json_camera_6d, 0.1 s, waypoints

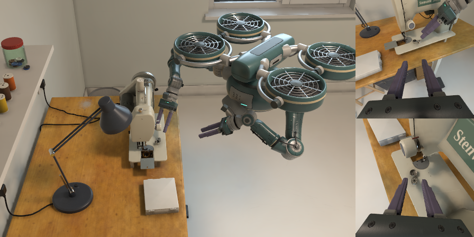R -80 49 2114, -30 95 -5, -90 -26 36, 34. L 112 64 1999, -83 29 48, 26 -57 78, 34. Camera 1396, 0 -81 -59
{"right": {"position": [-0.080, 0.049, 2.114], "rotation": [-0.328, -0.146, -0.934, -0.897, -0.262, 0.356], "gripper": 0.034}, "left": {"position": [0.112, 0.064, 1.999], "rotation": [-0.500, -0.770, -0.397, 0.258, -0.570, 0.780], "gripper": 0.034}}

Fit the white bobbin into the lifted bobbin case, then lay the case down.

{"right": {"position": [-0.086, 0.068, 2.118], "rotation": [-0.331, -0.144, -0.933, -0.896, -0.264, 0.358], "gripper": 0.034}, "left": {"position": [0.112, 0.064, 1.998], "rotation": [-0.510, -0.765, -0.394, 0.262, -0.574, 0.776], "gripper": 0.034}}
